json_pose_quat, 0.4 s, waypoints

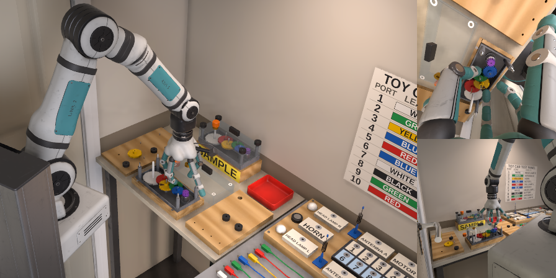R 455 -160 912, 0 0 -100, -71 71 0, 43, tips 0 -30 147, 112 -36 130, 18 24 147, -18 24 146, -113 -37 129. Base. Camera -640 -737 1928, 75 34 -58, 45 -89 7
{"arm": {"position": [0.455, -0.160, 0.912], "rotation": [0.002, 0.382, -0.924, 0.001], "gripper": 0.043, "thumb": [0.000, -0.030, 0.147], "index": [0.112, -0.036, 0.130], "middle": [0.018, 0.024, 0.147], "ring": [-0.018, 0.024, 0.146], "little": [-0.113, -0.037, 0.129]}, "base": [0.000, 0.000, 0.000]}

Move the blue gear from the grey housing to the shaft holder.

{"arm": {"position": [0.448, -0.158, 0.898], "rotation": [0.002, 0.453, -0.891, -0.003], "index": [0.113, -0.036, 0.128], "little": [-0.113, -0.037, 0.128]}}
